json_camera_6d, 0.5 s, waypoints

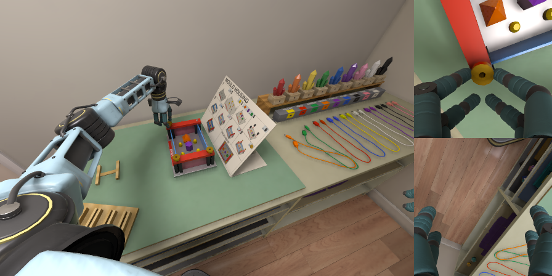R 473 158 305, 0 71 71, -76 -46 46, 112, tips 19 -66 131, 19 66 131, -19 66 131, -19 -66 131. L -195 -71 753, -1 71 71, -6 71 -70, 23, tips 18 19 131, 19 -20 131, -19 -11 128, -19 11 128. Base. Head 27 45. Camera 602, 0 -71 -71
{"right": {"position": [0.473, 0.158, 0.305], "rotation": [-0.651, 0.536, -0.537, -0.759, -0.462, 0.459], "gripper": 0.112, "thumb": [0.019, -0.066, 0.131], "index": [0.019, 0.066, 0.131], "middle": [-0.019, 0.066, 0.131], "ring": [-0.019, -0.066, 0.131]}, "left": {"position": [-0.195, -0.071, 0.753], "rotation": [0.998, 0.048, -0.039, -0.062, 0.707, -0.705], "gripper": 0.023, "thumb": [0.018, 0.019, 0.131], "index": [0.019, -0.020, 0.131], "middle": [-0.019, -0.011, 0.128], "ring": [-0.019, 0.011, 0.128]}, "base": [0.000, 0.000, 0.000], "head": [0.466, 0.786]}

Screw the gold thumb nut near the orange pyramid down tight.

{"right": {"position": [0.473, 0.158, 0.305], "rotation": [-0.646, 0.539, -0.541, -0.764, -0.457, 0.457], "gripper": 0.112, "thumb": [0.019, -0.066, 0.131], "index": [0.019, 0.066, 0.131], "middle": [-0.019, 0.066, 0.131], "ring": [-0.019, -0.066, 0.131]}, "left": {"position": [-0.194, -0.063, 0.747], "rotation": [0.888, -0.328, 0.323, 0.460, 0.626, -0.629], "gripper": 0.033, "thumb": [0.019, 0.023, 0.131], "index": [0.019, -0.025, 0.131], "middle": [-0.019, -0.016, 0.128], "ring": [-0.019, 0.016, 0.128]}, "base": [0.000, 0.000, 0.000], "head": [0.466, 0.786]}
